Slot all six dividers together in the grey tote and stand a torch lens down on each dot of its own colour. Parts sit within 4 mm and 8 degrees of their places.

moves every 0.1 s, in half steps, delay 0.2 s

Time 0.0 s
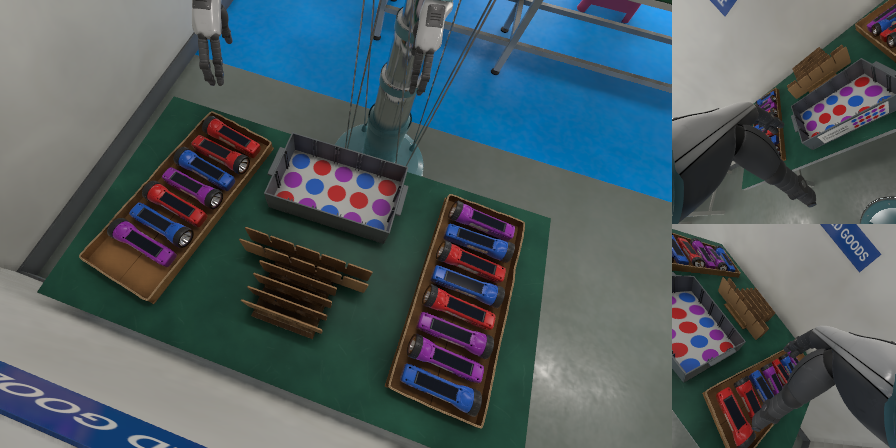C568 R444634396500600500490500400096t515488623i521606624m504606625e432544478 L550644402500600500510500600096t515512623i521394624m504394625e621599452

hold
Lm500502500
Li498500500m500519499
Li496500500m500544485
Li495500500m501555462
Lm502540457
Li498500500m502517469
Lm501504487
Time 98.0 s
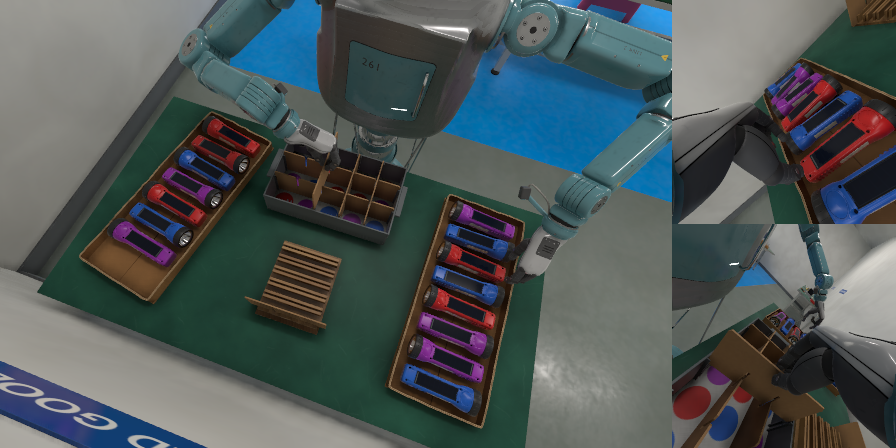C568 R499677361517598493593482468000t515541624i521554625m504554625e425656422 L608689297499600500538500593027t515482624i515424625m506456574e666614367

R500510500
R500530500
R500546500
R500554500
R500554500
R500548500
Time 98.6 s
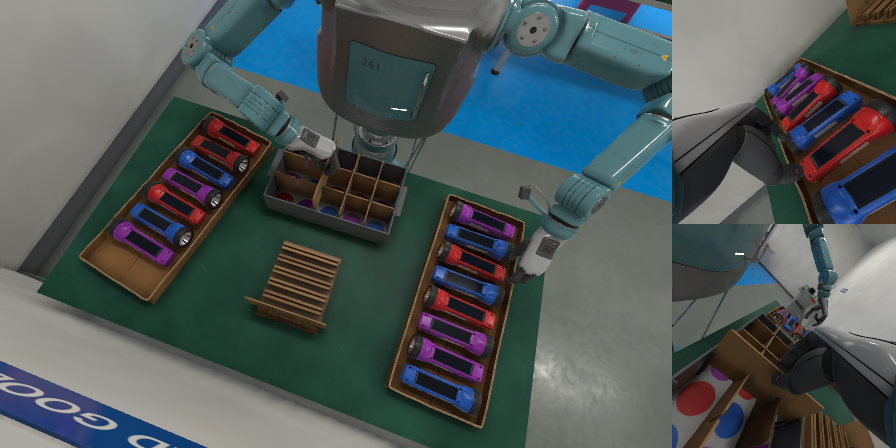C568 R499686361517598493593482468000t515541624i521554625m504554625e427659424 L608689297499600500538500593027t515482624i515424625m506456574e666614367

R500536500
hold
hold
hold
Rt501511496i500493497m500496498
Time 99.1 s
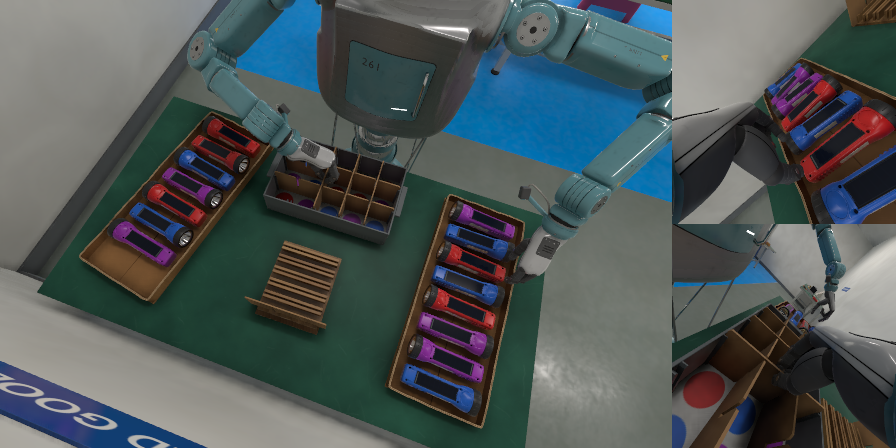C568 R499693361517598493593482468000t515540624i521554625m504555625e428661427 L608689297499600500538500593027t515482624i515424625m506456574e666614367

Rt500504499i500498499m500499499
Rt500499500i500501500m500501500
Rt500499500m500501500
Rt500498500i500502500m500502500
Rt500498500i500502500m500503500
Rt500495500i500505500m500505500
Rt500495500
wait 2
R500498500i500501500
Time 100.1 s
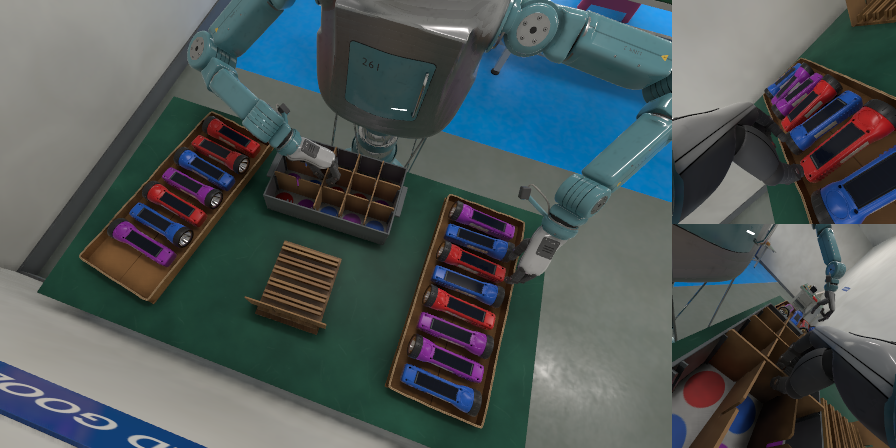C568 R499693361517598493593482468011t515534624i521560625m504561625e428661427 L608690297499600500538500593027t515482624i515424625m506456574e666614367

R500488500
R500476500
R500464500t500499500
R498460498500502500500
R494466478500512500500
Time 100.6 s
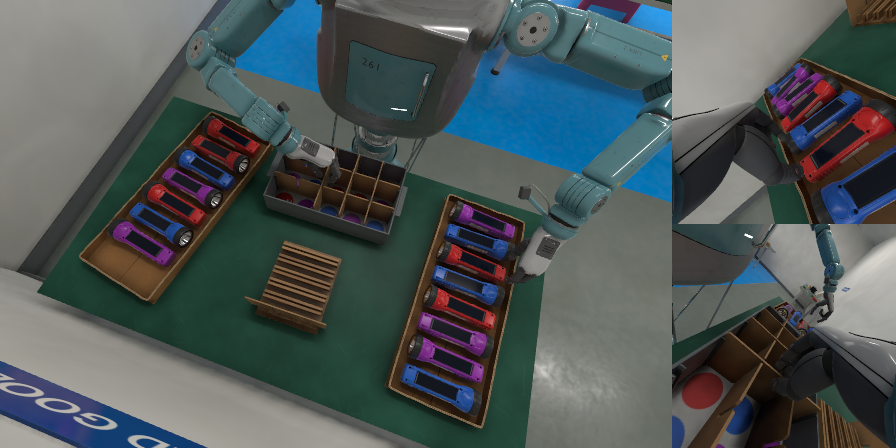C568 R499690360517598493593482468013t515533624i521561625m504561625e427660425 L608689297499600500538500593027t515482624i515424625m506456574e666614367

R491474457498522500500
R486486440498530500500
R484496433498536498500
R482502431497538497500
R480502430496538499500
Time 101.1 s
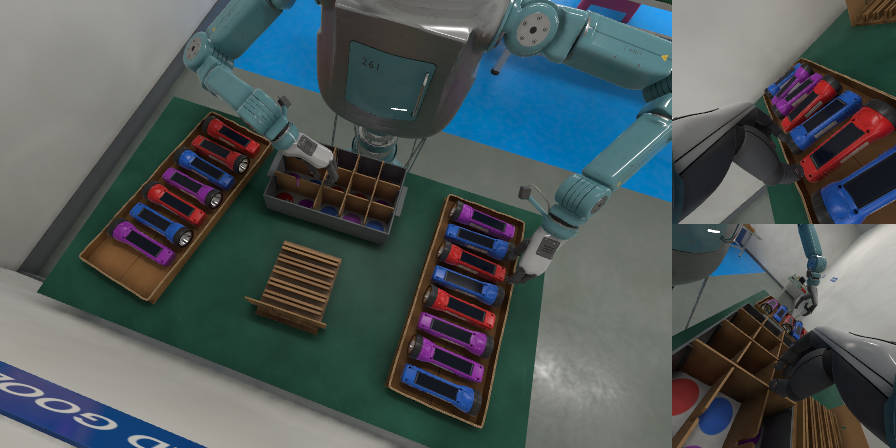C568 R496683351515598490586481453014t515532624i521561625m504561625e428659421 L608690297499600500538500593027t515482624i515424625m506456574e666614367

R482502429496538499500
R482502429496538499500
R482502429496538499500
R482502429498538500500
R482502429498538500500
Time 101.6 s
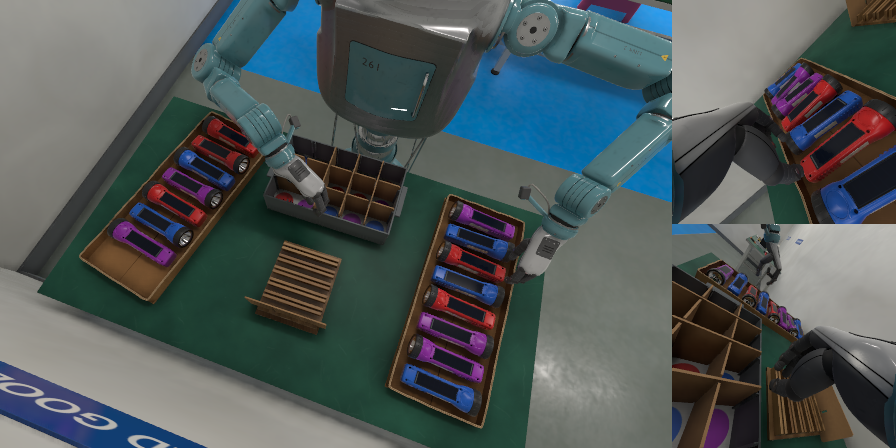C568 R491683332512598482564479427014t515532624i521561625m504561625e433662414 L608689297499600500538500593027t515482624i515424625m506456574e666614367

R482502429496538499500
R482502431496538499500
R484502431496538499500
R484502429496538499500
R484502429496538499500
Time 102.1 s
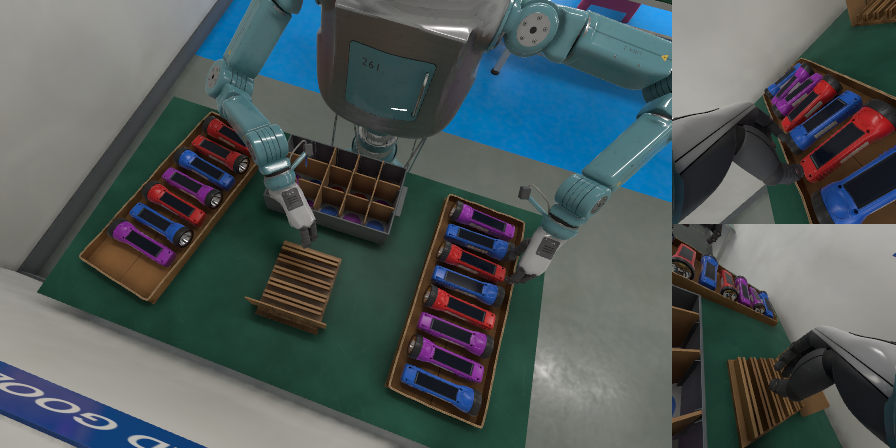C568 R486684313506597477535477409014t515532624i521561625m504561625e443665405 L608689297499600500538500593027t515482624i515424625m506456574e666614367

R482502429498538500500
R482504429498538500500
R482502429496538499500
R482502429496538499500
R484502429498538500500
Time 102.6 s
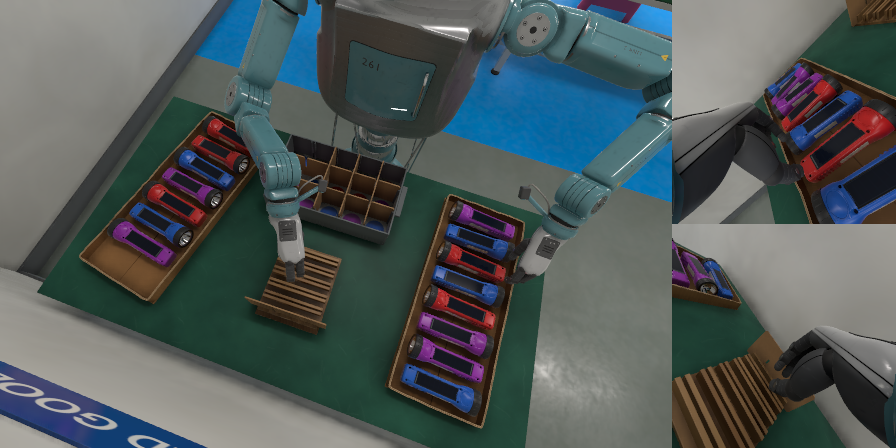C568 R481685293499597475502475403014t515532624i521561625m504561625e456664393 L608689297499600500538500593027t515482624i515424625m506456574e666614367

R484502431498536500500
R488502442498530502500
R491500457498524502500
R495500476
R498500491498504500500
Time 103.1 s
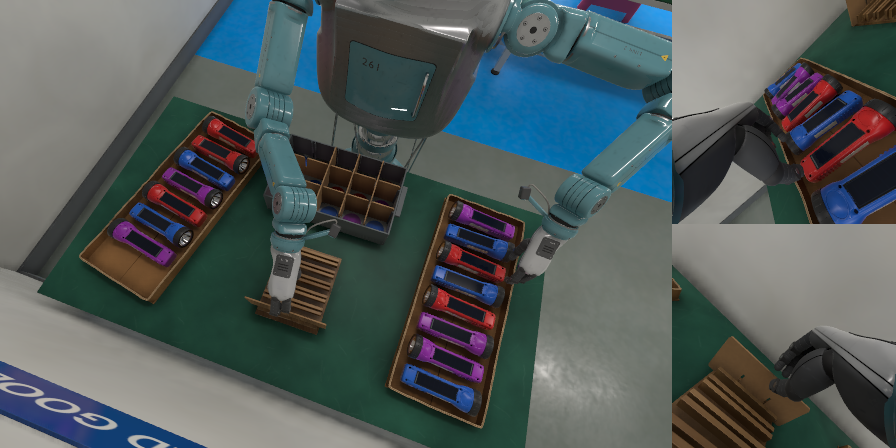C568 R477685276492596474472473408014t515532624i521561625m504561625e469657380 L608690297499600500538500593027t515482624i515424625m506456574e666614367

hold
hold
hold
R500516502
R500530502
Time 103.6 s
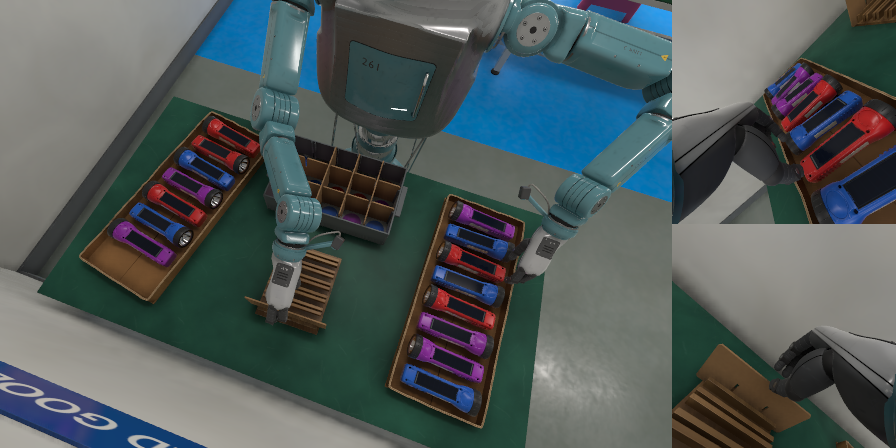C568 R477685274491596474468472409014t515532624i521561625m504561625e470656379 L608690297499600500538500593027t515482624i515424625m506456574e666614367

R500534502502502502500e496502501
R502530500e490496498
R500518500500500500500e492496500
hold
R500502500
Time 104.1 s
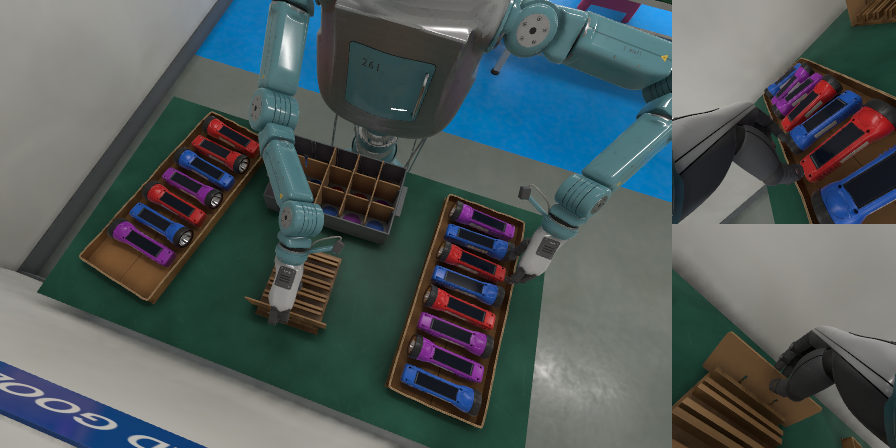C568 R477692275490596474468472409014t515532624i521561625m504561625e469656380 L608689297499600500538500593027t515482624i515424625m506456574e666614367

R500502500
hold
Rt500505500i500495500m500495500
hold
Ri500495500m500495500
Rt500504500i500495500m500495500
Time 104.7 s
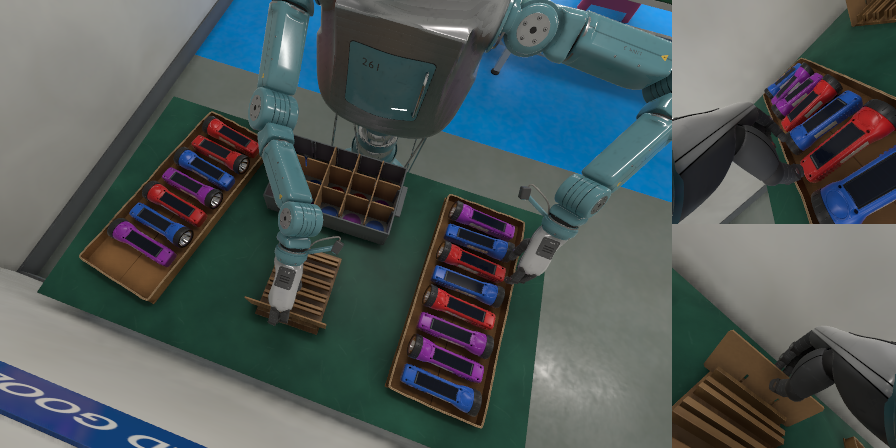C568 R477692275491596474468472409009t515535624i521559625m504559625e469656380 L608690297499600500538500593027t515482624i515424625m506456574e666614367

Rt500504500i500495500m500495500
Rt500504500i500495500m500495500
Rt501503499i500498499m500499499
Rt501510496i499495497m501498498
Rt502516494i499492496m501496497
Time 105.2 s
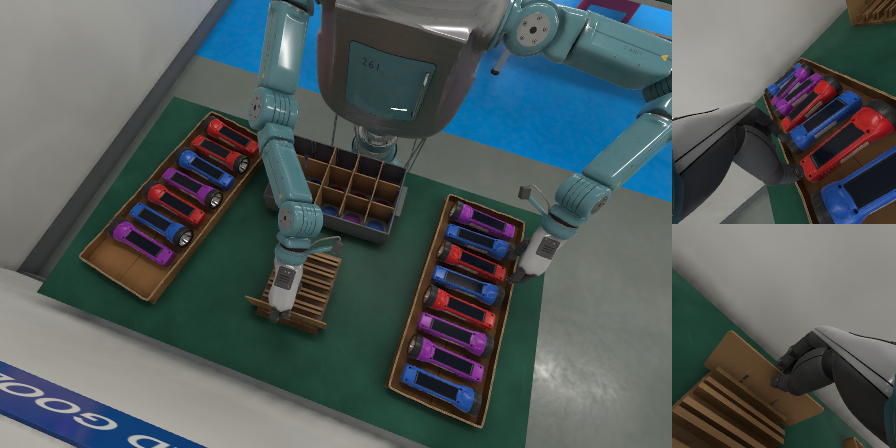C568 R477692275491596474468472409000t515538625i522553626m504553626e469656380 L608689297499600500538500593027t515482624i515424625m506456574e666614367

Rt502515494i499491496
Ri499490496m500494497
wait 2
R500498500
R500482500502500498500
R498456498509500496500
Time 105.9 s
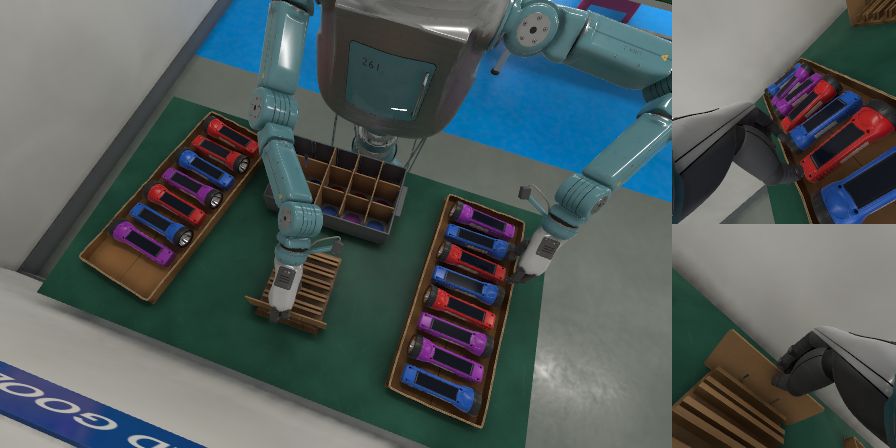C568 R477692275491596474468473409000t515540624i521553625m504553625e469656380 L608689297499600500538500593027t515482624i515424625m506456574e666614367

R498430502515498495500
R498410512520496494500
R495406532515488495500
R494414556509480498500
R492438568502472500500 L500500500
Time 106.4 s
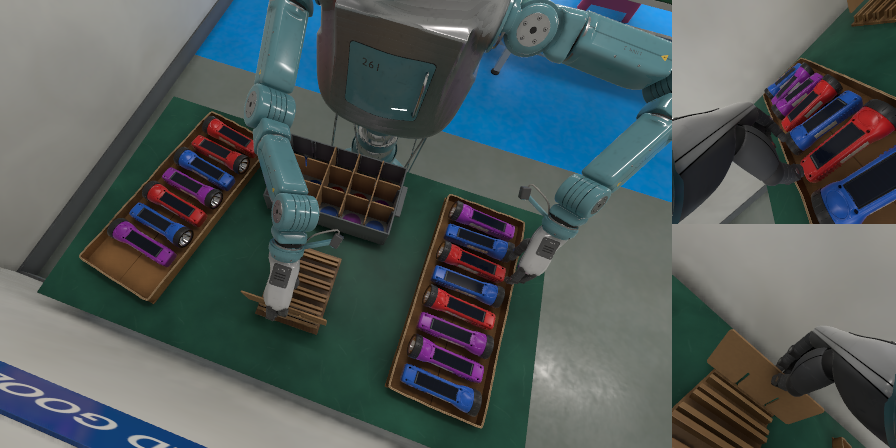C568 R476676277495599485470484406000t515540624i521553625m504553625e465649376 L608690297499600500538500593027t515482624i515424625m506456574e666614367

R493462562500466500500e435514535
R495484554502462500500e437506536
R496496546502462500500
R495502544500462498500
R495502542500462498500
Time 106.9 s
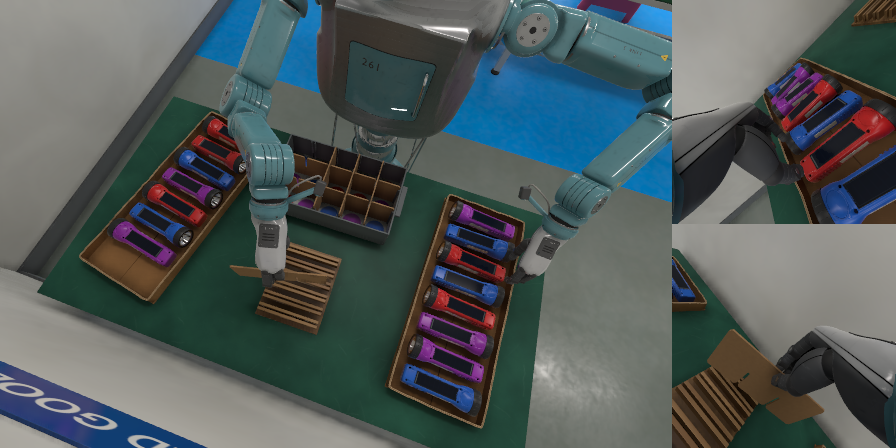C568 R475664292499599486498486401000t515540624i521553625m504553625e450651385 L608689297499600500538500593027t515482624i515424625m506456574e666614367

R495502542500462500500
R496500540500462500500
R496502540502462498500
R496502540502464498500
R496500540500464500500
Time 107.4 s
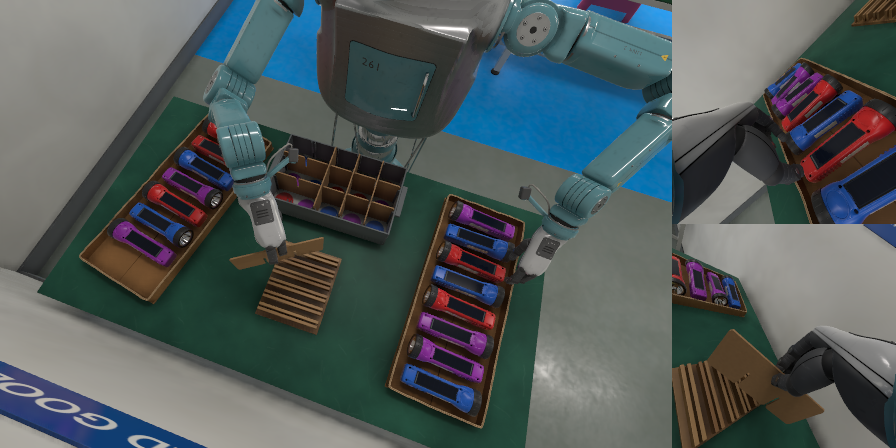C568 R474664303504599486532485406000t515540624i521553625m504553625e442653393 L608690297499600500538500593027t515482624i515424625m506456574e666614367

R495500542500462500500
R495502542502462500500
R496502540502462500500
R496502540500464500500
R496500540500464498500
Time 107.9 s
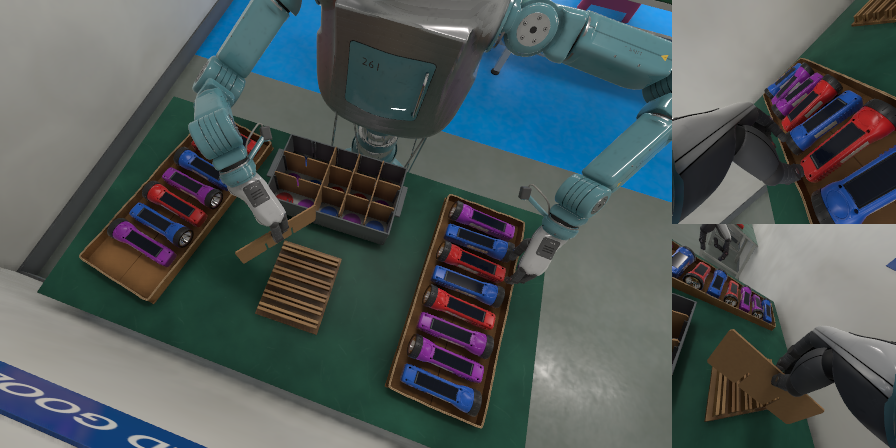C568 R473664314508599489562486422000t515540624i521553625m504553625e436653398 L608690297499600500538500593027t515482624i515424625m506456574e666614367

R495500542502462500500
R496500540502462500500
R496502540500462500500
R496502540500464500500
R496502536502468500500t501514495e486488507
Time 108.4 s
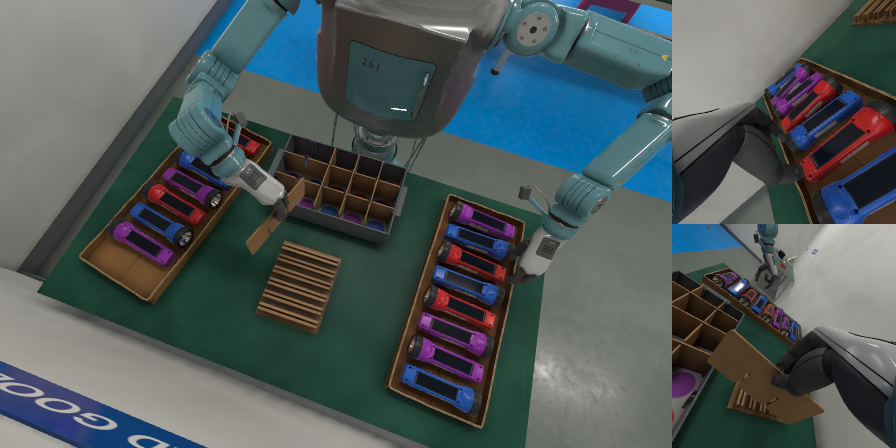C568 R472665325511599492584486448000t515540624i521553625m504553625e433652401 L608690297499600500538500593027t515482624i515424625m506456574e666614367

R498500528502474500500
R498500518500482500500
hold
R500500502
R500500500502500500500
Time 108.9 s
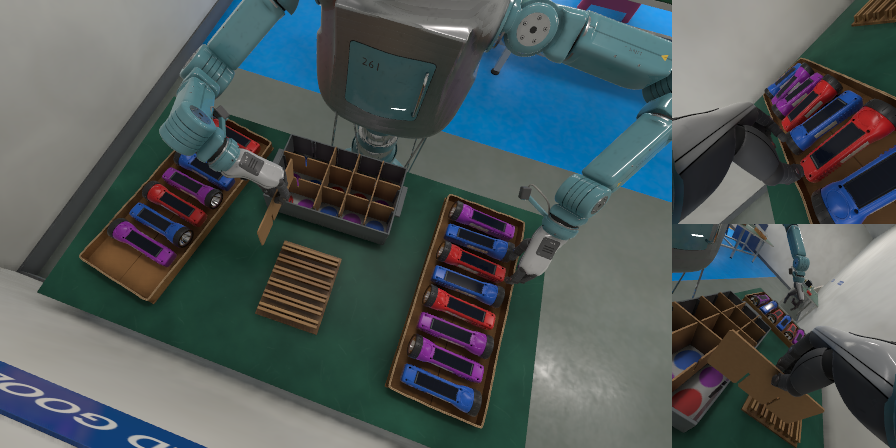C568 R471665333513599494594486469000t515540624i521553625m504553625e431651403 L608690297499600500538500593027t515482624i515424625m506456574e666614367

hold
R500500500
B499500500
B491500500
B477500500
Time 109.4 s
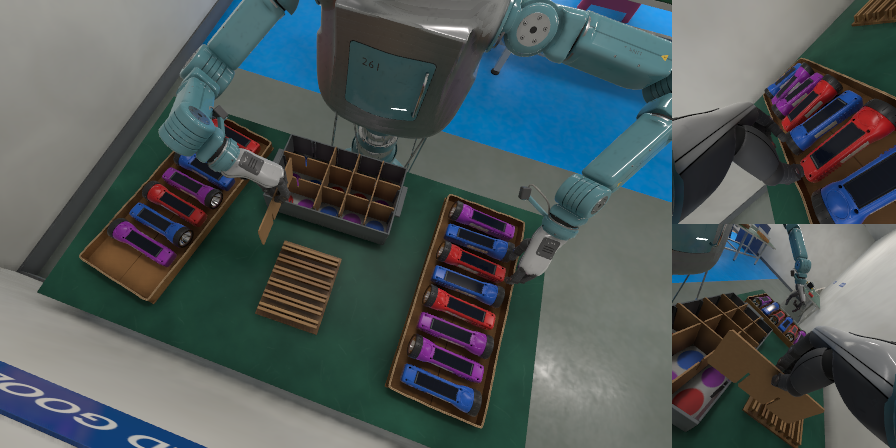C568 R471665333513599495594486469000t515540624i521553625m504553625e431651402 L608690297499600500538500593027t515482624i515424625m506456574e667614367

B462501499
B452501499
B448501499
B451501499
B459501499
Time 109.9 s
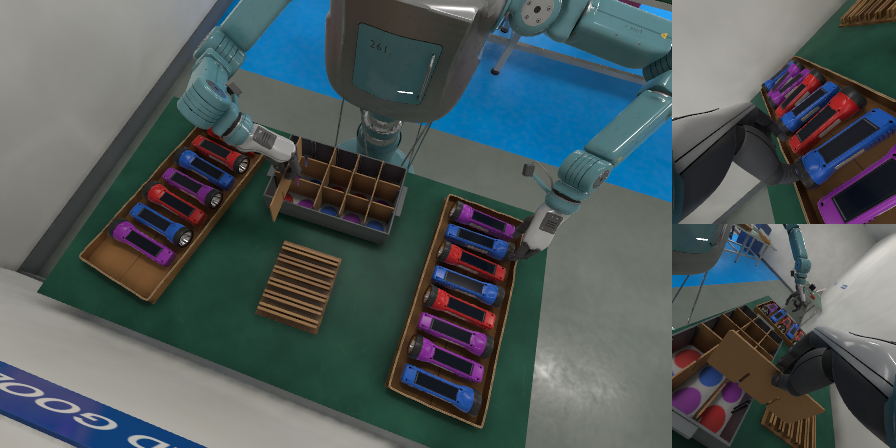C568 R479665353513599495594486469000t515540624i521553625m504553625e438651422 L615689317499600500538500592027t515482624i515424625m506456574e674614386

B472501500
B488500500
hold
hold
hold
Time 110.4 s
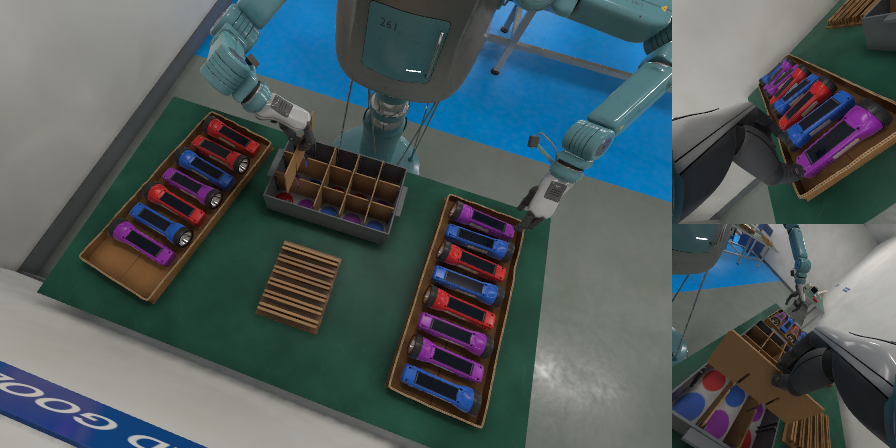C568 R483665365513599495594486469000t515540624i521553625m504553625e443651435 L620690329499600500538500592027t515482624i515424625m506456574e679614398

hold
hold
hold
L500500500
hold
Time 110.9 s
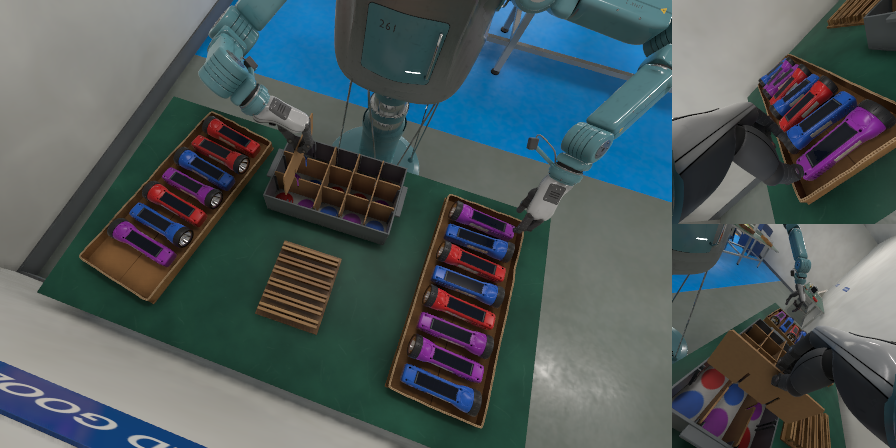C568 R483665365513599495594486469000t515540624i521553625m504553625e443651434 L620690328499600500538500592027t515482624i515424625m506456574e678614398

hold
hold
R500504500
R501512504499500496500
R501518506497500493500
R499518504497500493500
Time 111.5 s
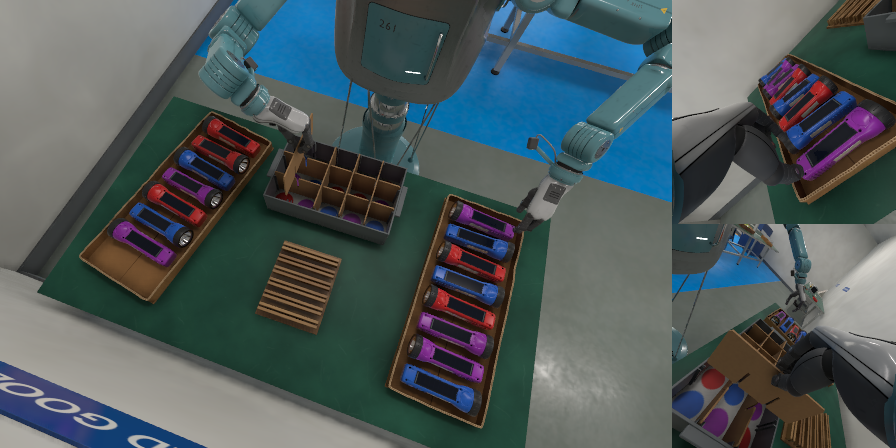C568 R483666365514599495594485469000t515540624i521553625m504553625e443651435 L620690329499600500538500592027t515482624i515424625m506456574e678614398

R500518502497500495500
R500516502
R500516502
R500520500
R500526500
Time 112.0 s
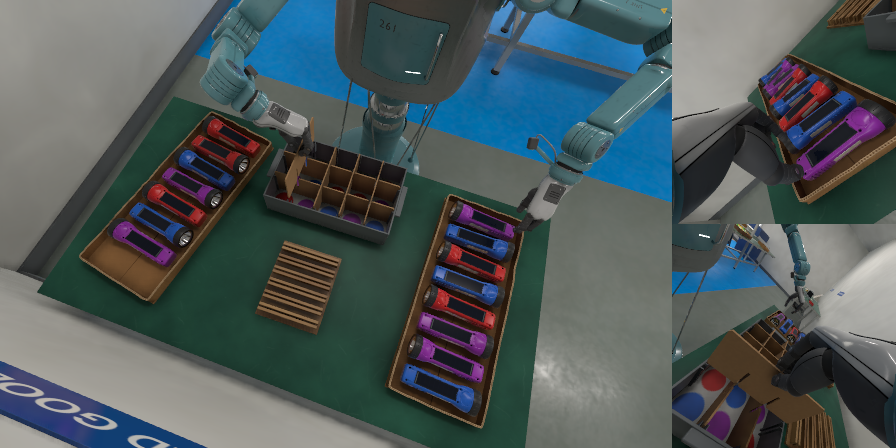C568 R483670366517598493593481469000t515540624i521553625m504553625e443654438 L620689329499600500538500592027t515482624i515424625m506456574e678614398

R500532500
R500528500
R500514500
R500504500
hold
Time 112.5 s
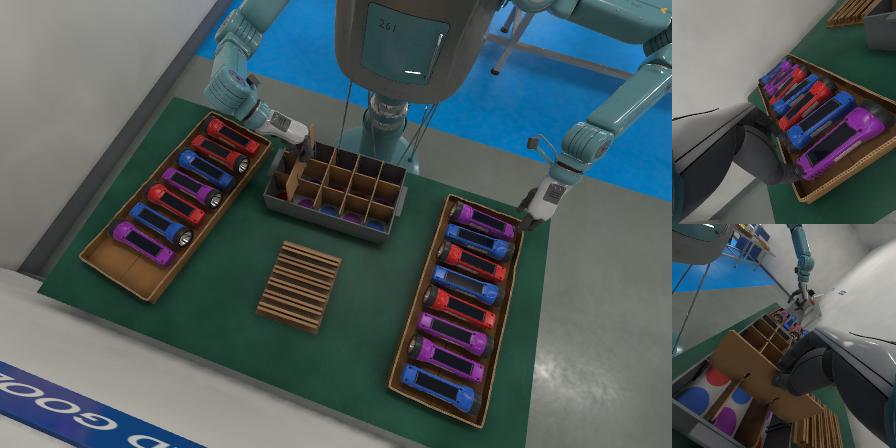C568 R483677366517598493593481469000t515540624i521553625m504553625e444657440 L620690329499600500538500592027t515482624i515424625m506456574e678614398

hold
R500502500
R500518500
R500538500
R500550500
R500554500
R502552500
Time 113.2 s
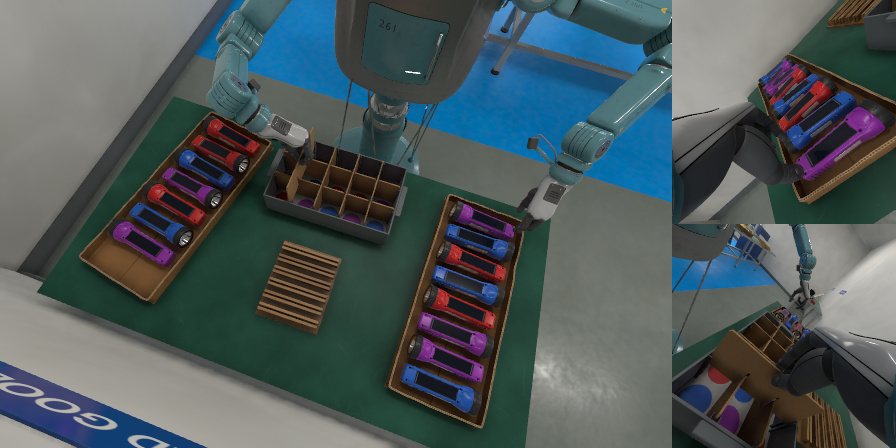C568 R483682366517598493593481469000t515540624i521553625m504553625e445659441 L620690329499600500538500592027t515482624i515424625m506456574e678614398

R502548500
R500530500
hold
hold
hold
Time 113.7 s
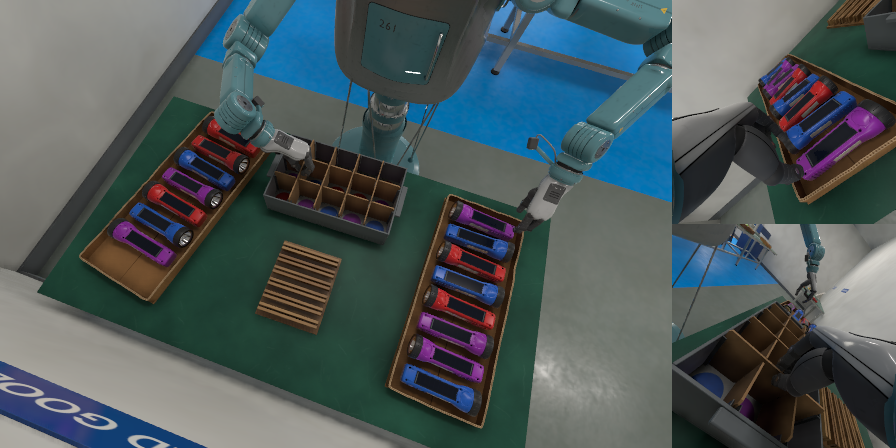C568 R484693366518598493593481469000t515540624i521553625m504553625e447662443 L620690329499600500538500592027t515482624i515424625m506456574e678614398

Rt501508497i500495498m500497499
Rt500501500i500499500m500499500
Rt500499500i500501500m500501500
Rt500499500i500502500m500502500
Rt500498500i500502500m500503500
